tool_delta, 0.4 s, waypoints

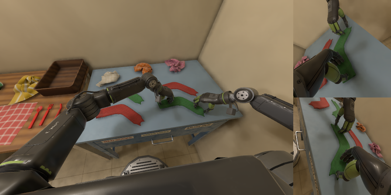R 326 528 324, -1 100 -1, -77 0 63, 41, tips 15 19 124, 21 75 125, 4 75 125, -12 76 122, -27 78 109. L 115 531 371, 0 100 -1, -97 -1 -22, 41, tips 15 -19 124, 21 -75 125, 4 -75 125, -12 -76 122, -28 -77 109. Base. Head -8 52. Camera 1375, 0 79 61, 100 0 0

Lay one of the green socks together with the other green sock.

R500500508500500500501t500500500i500500500m500500500r500499500l500500500 L500501507500500500501t500500500i500501500m500500500r500500500l500499500 B500500500
